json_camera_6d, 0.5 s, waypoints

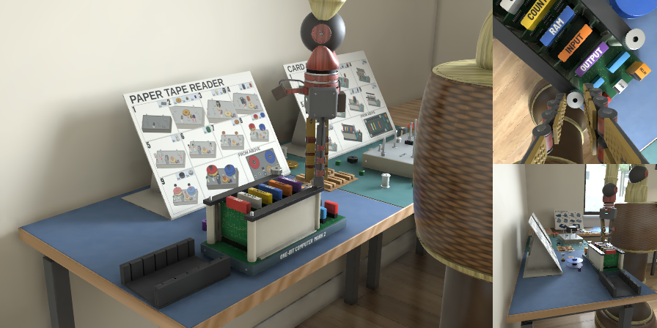R 142 18 1175, 1 95 32, -3 -32 95, 24. Base. Camera 538, -1 -95 -32
{"arm": {"position": [0.142, 0.018, 1.175], "rotation": [-1.000, 0.014, -0.022, -0.026, -0.320, 0.947], "gripper": 0.024}, "base": [0.000, 0.000, 0.000]}

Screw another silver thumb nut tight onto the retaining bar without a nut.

{"arm": {"position": [0.143, 0.017, 1.175], "rotation": [-0.908, 0.140, -0.395, -0.419, -0.288, 0.861], "gripper": 0.030}, "base": [0.000, 0.000, 0.000]}
